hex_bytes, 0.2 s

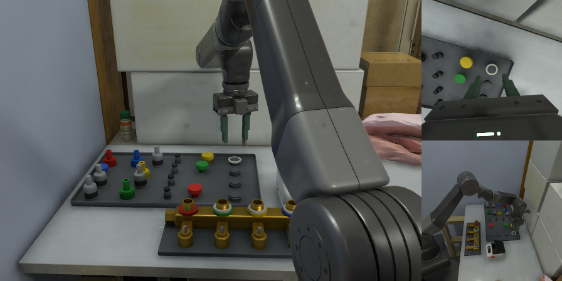R 61 392 949, 0 100 -1, 95 0 30, 47. Base. Camera 1228, 0 39 92, 100 1 0

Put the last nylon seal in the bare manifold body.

8037FF82880080080091F800800800
